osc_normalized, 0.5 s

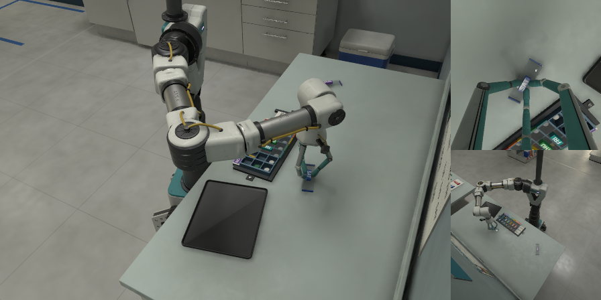R 500 -324 871, 0 0 -100, -100 0 0, 15, tips 0 -17 199, 11 7 199, -9 7 199. Base. Camera 502 -1172 1744, -22 70 -68, 97 24 -7

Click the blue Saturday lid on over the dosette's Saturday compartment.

[-0.137, 0.039, 0.214, 0.001, 0.002, 0.305, 1.00, 0.000, 0.000, 0.000, 0.000, 0.000, 0.000, 0.003, -0.007, -0.001, 0.000, 0.000, 0.000]
